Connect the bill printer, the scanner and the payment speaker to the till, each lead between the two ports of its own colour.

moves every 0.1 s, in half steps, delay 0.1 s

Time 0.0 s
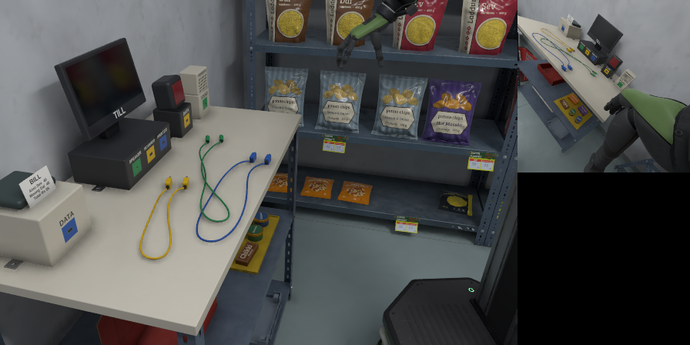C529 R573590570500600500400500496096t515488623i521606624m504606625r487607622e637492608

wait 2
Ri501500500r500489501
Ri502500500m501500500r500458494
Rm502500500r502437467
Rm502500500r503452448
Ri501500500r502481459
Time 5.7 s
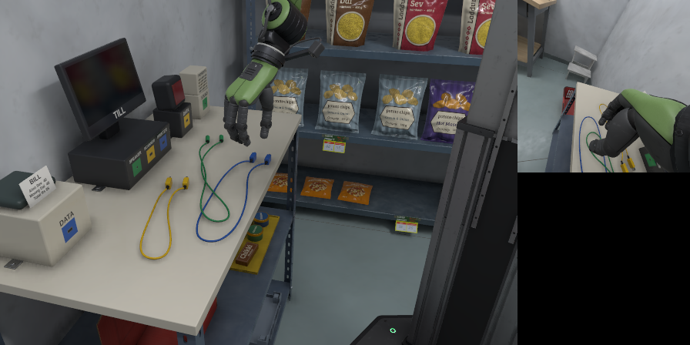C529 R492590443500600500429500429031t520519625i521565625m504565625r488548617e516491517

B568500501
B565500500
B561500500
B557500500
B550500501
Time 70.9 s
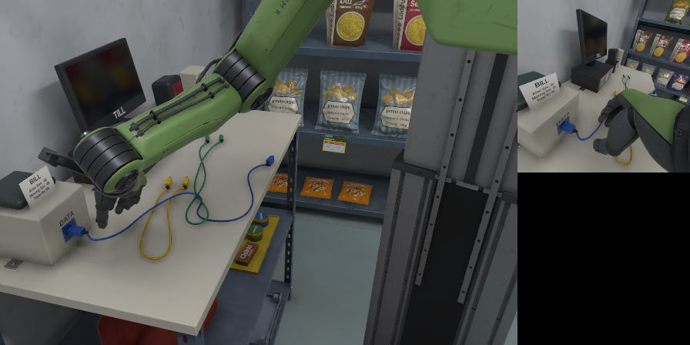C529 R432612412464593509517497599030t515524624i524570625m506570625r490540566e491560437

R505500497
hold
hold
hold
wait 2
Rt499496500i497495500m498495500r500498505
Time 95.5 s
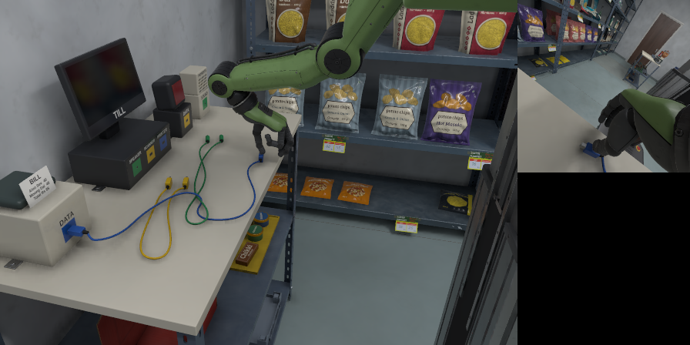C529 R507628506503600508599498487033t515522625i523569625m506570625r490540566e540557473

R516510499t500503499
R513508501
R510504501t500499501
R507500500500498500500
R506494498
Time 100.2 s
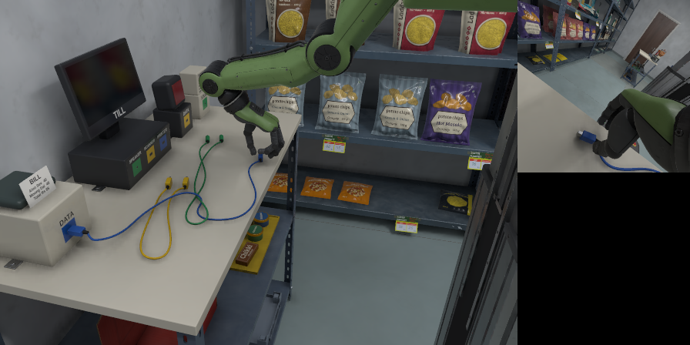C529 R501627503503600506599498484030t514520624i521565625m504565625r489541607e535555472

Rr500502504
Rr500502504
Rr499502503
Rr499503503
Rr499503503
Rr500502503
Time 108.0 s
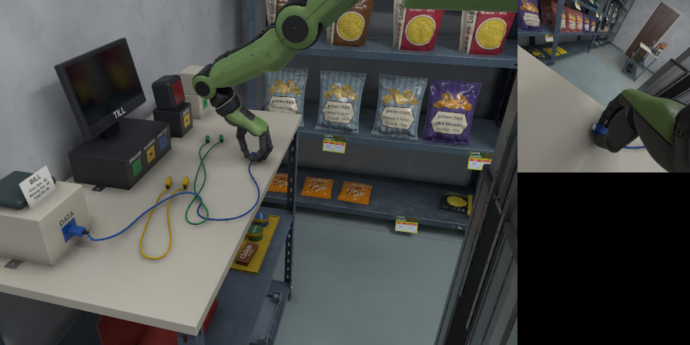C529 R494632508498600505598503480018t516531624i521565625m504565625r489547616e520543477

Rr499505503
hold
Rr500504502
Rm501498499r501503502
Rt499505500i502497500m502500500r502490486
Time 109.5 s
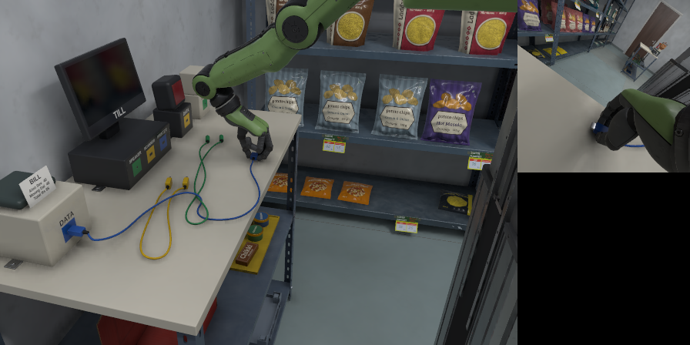C529 R494632508498600505598503480012t516536624i523563625m507564625r490540563e520543477

R500498500
R500492500r500501497
R500482500502498499500
R499466498502496499500
R498452501501496497500r500501498
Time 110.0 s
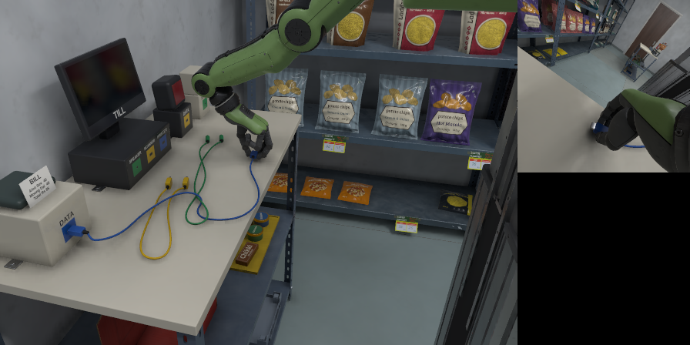C529 R494630508499600506598503481012t516536624i523563625m507564625r490541558e522545477

R486438512498504494500
R474432522495510489500
R469436525492514488500r500502499
R479442519487512487500
R499440503482510483500
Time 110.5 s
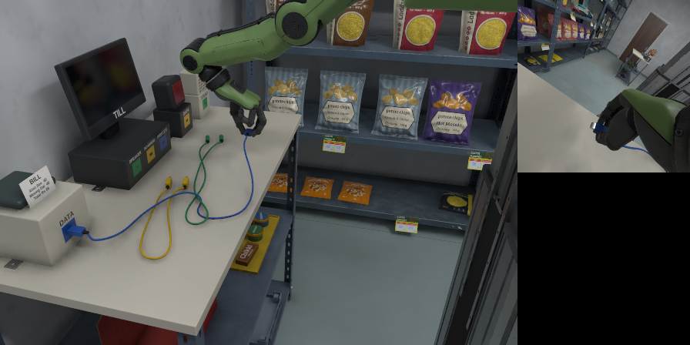C529 R490615512505600503597495476012t516536624i523563625m507564625r490542556e518539480

R517438486477510479500
R524446479478508478500
R521456481483504482500
R514478488491502489500
hold
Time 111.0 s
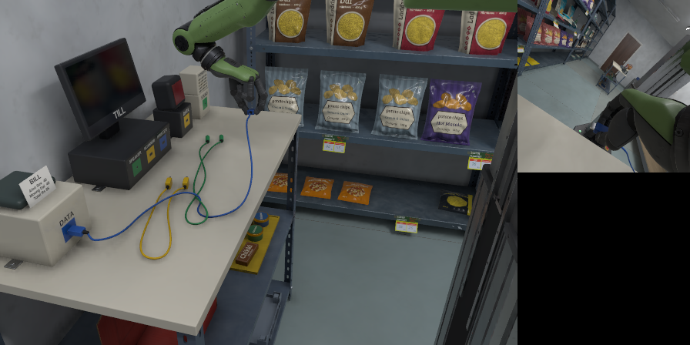C529 R494601509521597485593475472012t516536624i523563625m507564625r490543556e507521485

hold
R502500499t504527488i498485494
hold
hold
R500500500500500500500
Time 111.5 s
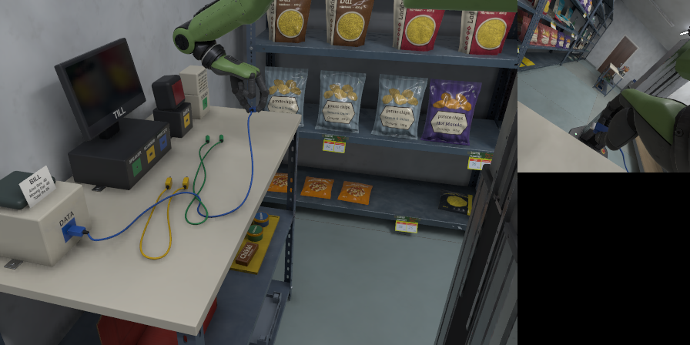C529 R494600508523596484592473472012t516536624i523563625m507563625r490543556e506520486

hold
hold
B500500502
B500500510
B500500523
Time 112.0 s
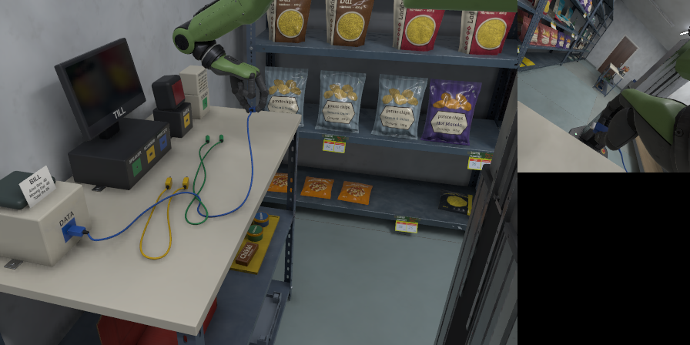C529 R494600508523596484592473472012t517536624i523563625m507563625r490543556e506520486

R498498497 B500500538
B500500550
R495500496 B500500560
B500500568
B500500573
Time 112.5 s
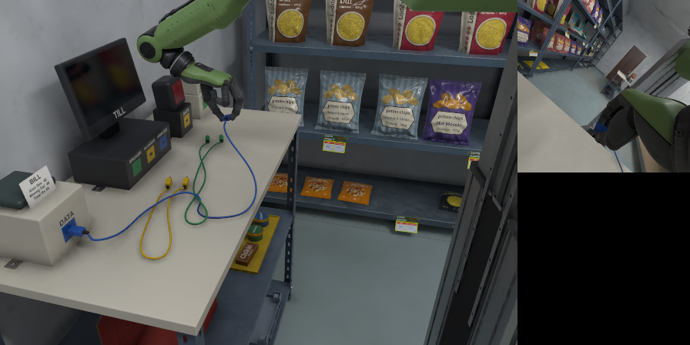C529 R476600492525596488596473488012t517536624i523563625m507563625r490543556e494519474

B500500576
B500500576
B500500574
B500500568
B500500560
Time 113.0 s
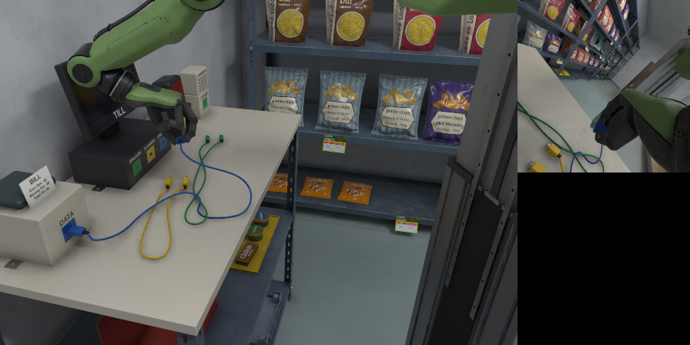C529 R454600461528596495595473515012t517536624i523563625m507563625r490543556e476520449

B500500551
B500500539
R501500502 B500500526
B500500512
R502500503t502527488
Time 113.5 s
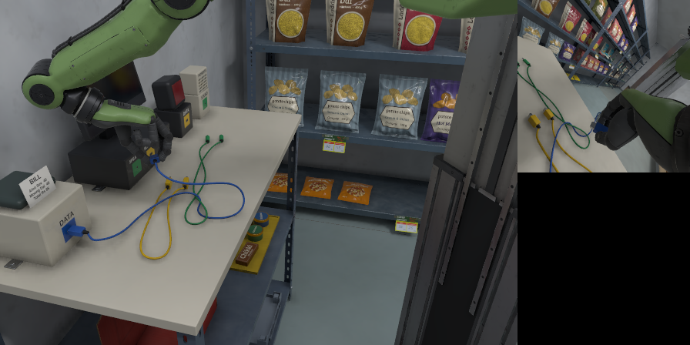C529 R446600442528596500592473529012t517536624i523563625m507563625r490543556e469520430

hold
hold
hold
R499498498
hold
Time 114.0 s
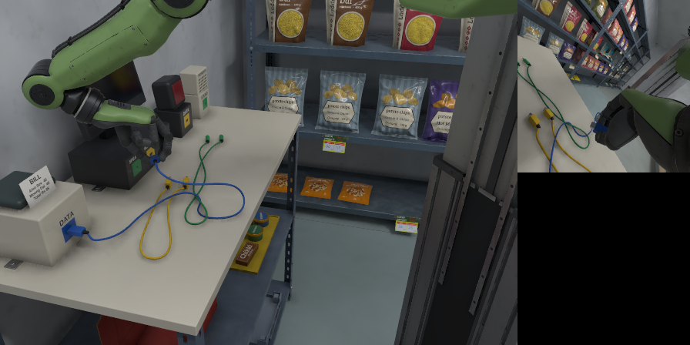C529 R446600442528596499592473529012t517536624i523563625m507563625r490543556e468520430

hold
hold
R500502500
R500514500e500514500
R502532499e500532500
R500546500e502546499
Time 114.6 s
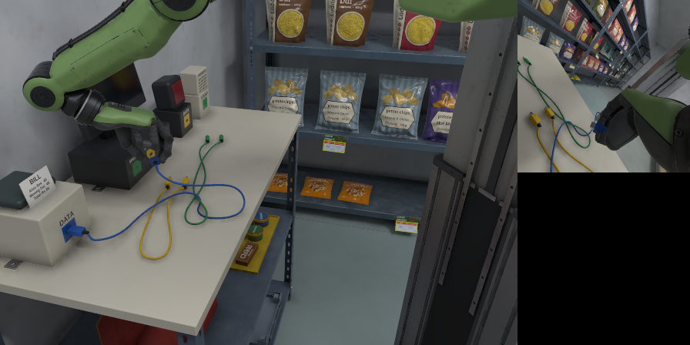C529 R446602442528596499592473529012t517536624i523563625m507563625r490543556e468520430

R497552499e503552501
R497550499e503550501
R499542498e500542500
R500526500e497528499
R500510500
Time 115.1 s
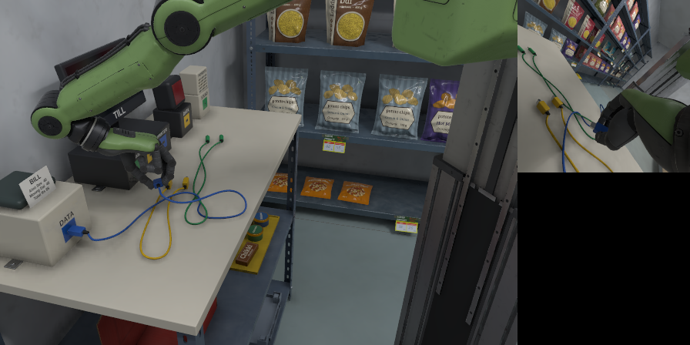C529 R446614442528596499592473529012t517536624i523563625m507563625r490543556e469533430

hold
hold
hold
Rt501527488i499485495m498488495
R500506507504502502500
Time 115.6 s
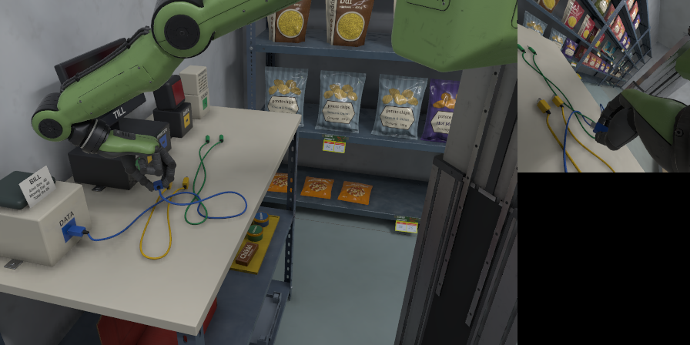C529 R446614442528596499592473529012t516536624i523563625m507563625r490543556e468534430

R501520523512506507500
R513532544517512508500
R538534564519514497500
R558530579518514488500
R561522589516514487500
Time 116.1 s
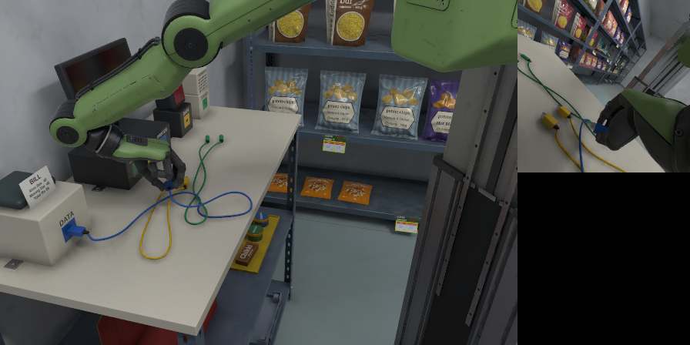C529 R451621453528596509594471518012t515536624i524563625m505563625r490543556e471539434

R556512595514512488500
R553506597514512488500
R549502599514510493500
R545498600514510496500
R543494601515510497500
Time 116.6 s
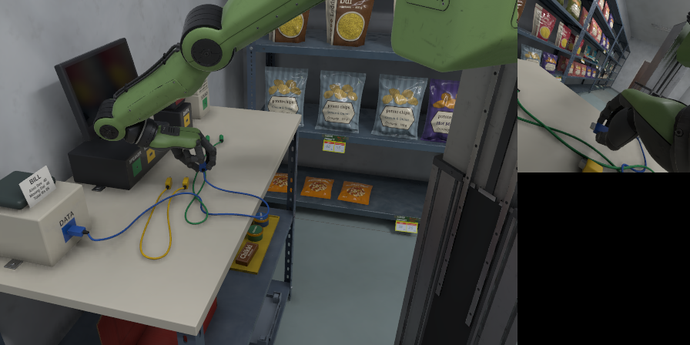C529 R466623480538591518592461503012t515536624i524563625m505563625r490543556e476545448

R539490602517508501500
R531488604518504502500
R522486605516498506500
R509484604516490509500
R492486597512478511500
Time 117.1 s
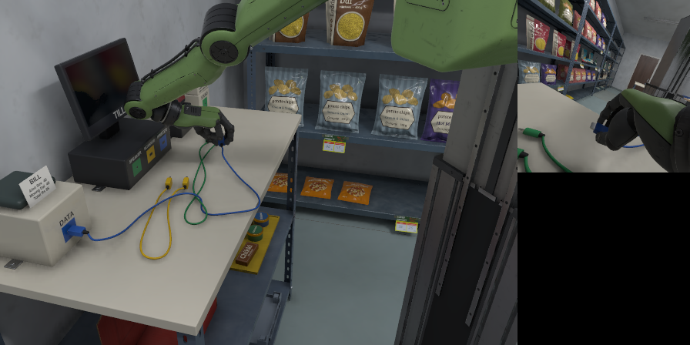C529 R474620508536588530593464494012t515536624i524563625m505563625r490543556e483547463

R480490578508464512500
R472496552501456509500
R472498526497452507500
R473500506495450503500
R477500491493450500500
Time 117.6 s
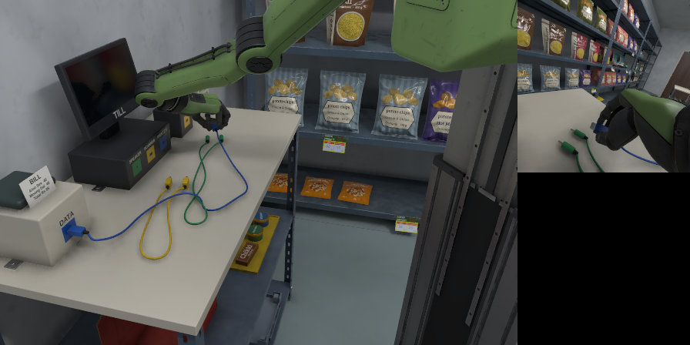C529 R467618524515590541592472527012t515536624i524563625m505563625r490543556e498554474

R481498482491450497500
R485498474489450495500
R488500467489452495500
R492500462489452495500
R494502458489452495500
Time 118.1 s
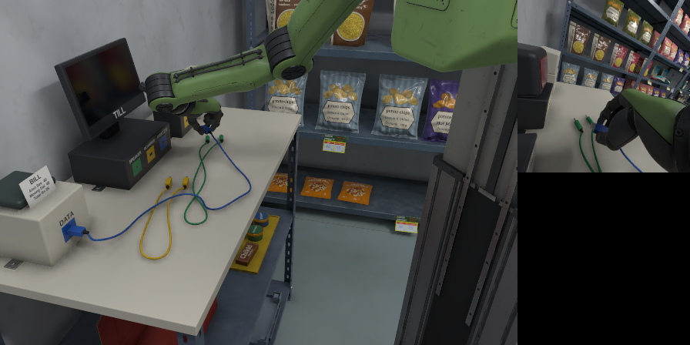C529 R462618517500593536569474567012t515536624i524563625m505563625r490543556e514560481

R496502457489452495500t503527488i497484494m501488495
R497504459489454495500
R499504462491460497500
R501504468493470497500
R502504477494480499500
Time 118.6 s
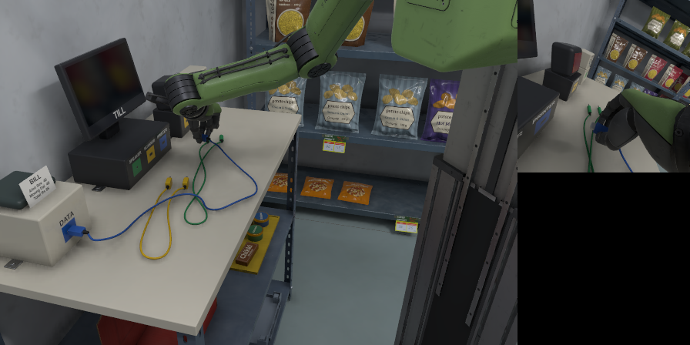C529 R462619507492596525536479591012t516536624i523563625m507563625r490543556e526560486

R499502488
hold
R499500498500500500500
hold
hold
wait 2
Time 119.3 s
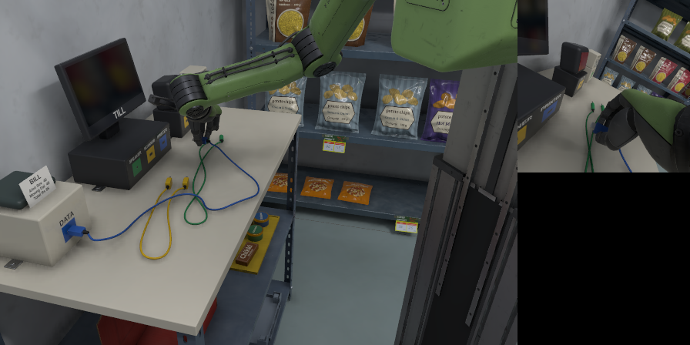C529 R462619504491597523530481594012t516536624i523563625m507563625r490543556e529560487

hold
R462514515496504505500
R427526532491506508500
R420524531489504505500
R433516523491502501500
R454508514493500500500
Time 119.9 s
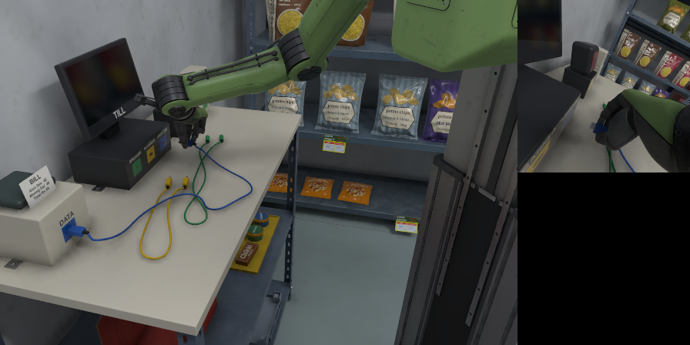C529 R450623509488598518533487593012t516536624i523563625m507563625r490543556e519561482

R472502509496500501500
R486500504
hold
R500500500501500502500
hold
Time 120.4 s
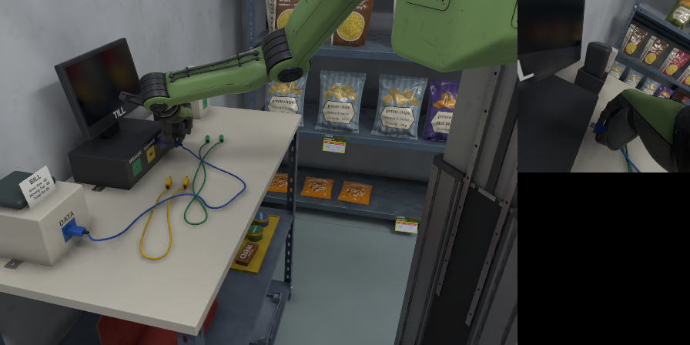C529 R443624511488598514533491594012t516536624i523563625m507563625r490543556e512560479

hold
hold
Rt504527488
hold
hold
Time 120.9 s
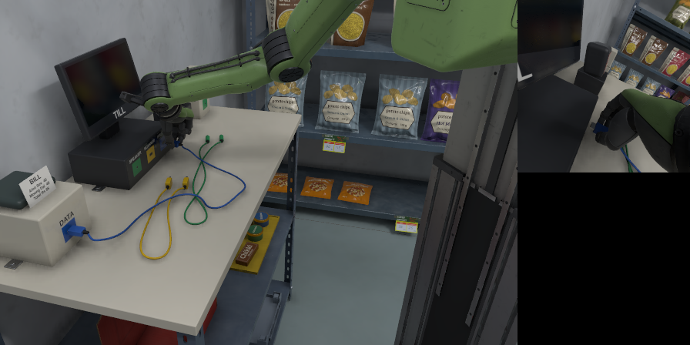C529 R443624511488598514533491594012t516536624i523563625m507563625r490543556e512560479

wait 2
R497500499
R493500500
R491500501498500501500
R492500503
R492498503
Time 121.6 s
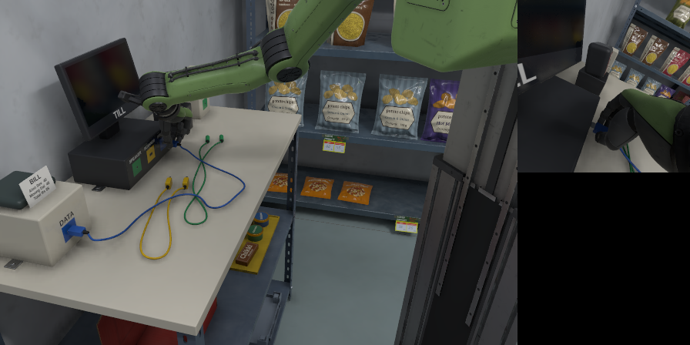C529 R442624511487598513533491594012t517536624i523563625m507563625r490543556e511560478

R494498502
R493498500500500500500
R490498499
R488498501498498501500
R488498501
